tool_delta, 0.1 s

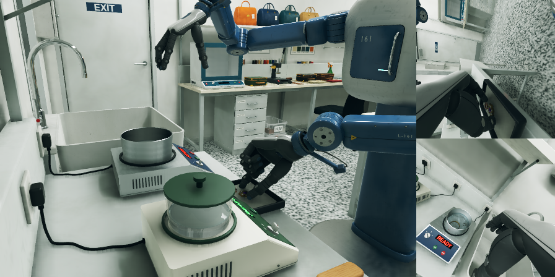R -85 67 1080, 0 100 0, -90 0 -43, 136, tips 21 -15 175, 30 148 177, 6 149 178, -18 150 173, -40 147 146. L 124 394 758, -64 75 -16, 21 -2 -98, 26, tips 21 -34 177, 21 -99 178, 9 -62 105, -14 -57 94, -31 -56 84. Camera 424, 0 31 95, 100 -2 0

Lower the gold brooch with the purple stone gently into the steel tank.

R500500500500500500500 L502498501498479498499t500500500i500500500m500500501r500500500l501501500
